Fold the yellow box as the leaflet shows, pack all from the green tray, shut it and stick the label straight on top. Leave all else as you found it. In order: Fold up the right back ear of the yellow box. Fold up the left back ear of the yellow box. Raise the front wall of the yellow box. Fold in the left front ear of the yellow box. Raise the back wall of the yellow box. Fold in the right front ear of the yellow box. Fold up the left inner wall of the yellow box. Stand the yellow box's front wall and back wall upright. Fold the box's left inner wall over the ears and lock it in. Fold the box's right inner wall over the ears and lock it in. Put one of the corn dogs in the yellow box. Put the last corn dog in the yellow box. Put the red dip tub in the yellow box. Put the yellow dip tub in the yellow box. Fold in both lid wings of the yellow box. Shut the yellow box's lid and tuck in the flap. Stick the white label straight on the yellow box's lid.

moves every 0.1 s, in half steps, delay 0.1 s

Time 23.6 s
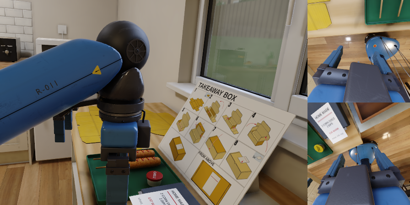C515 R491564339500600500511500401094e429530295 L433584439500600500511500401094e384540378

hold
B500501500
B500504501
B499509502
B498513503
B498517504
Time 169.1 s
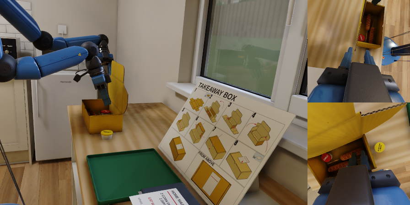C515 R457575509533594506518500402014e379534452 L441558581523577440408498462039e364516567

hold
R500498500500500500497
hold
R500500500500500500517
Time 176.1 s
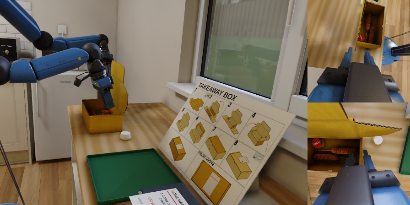C515 R460575501529594518555499417026e378536446 L441558581523577440408498462039e364516567

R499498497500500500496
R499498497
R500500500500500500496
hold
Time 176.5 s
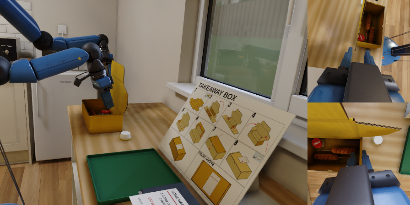C515 R460575501529594518555499417018e378536446 L441558581523577440408498462039e364516567

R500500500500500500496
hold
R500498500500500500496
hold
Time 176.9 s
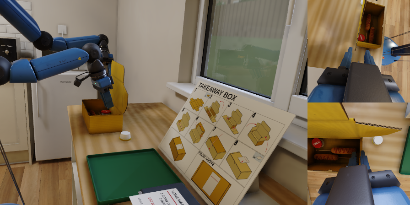C515 R460575501529594518555499417009e378536446 L441558581523577440408498462039e364516567

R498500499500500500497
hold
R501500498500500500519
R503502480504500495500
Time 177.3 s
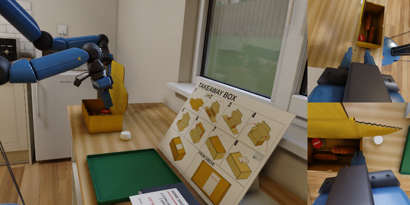C515 R460575501529594518555499417003e378536446 L441558581523577440408498462039e364516567

R509506454506502490540
R511508438510502487500
R512510436512502485540
R522524442516502476533
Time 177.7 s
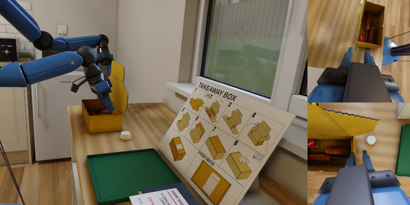C515 R462577491536590523555500416032e373538441 L441558581523577440408498462039e364516567

R535542454521502467500
R544556474526500461500
R548562493528500455500
R535544498519502467500
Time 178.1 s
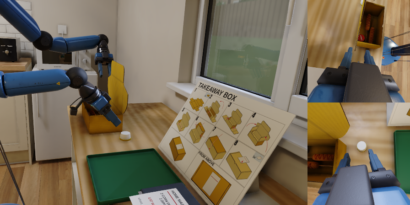C515 R470587483557573537554500416058e363540433 L441558581523577440408498462039e364516567

R513518499508502486500
hold
hold
R509512505
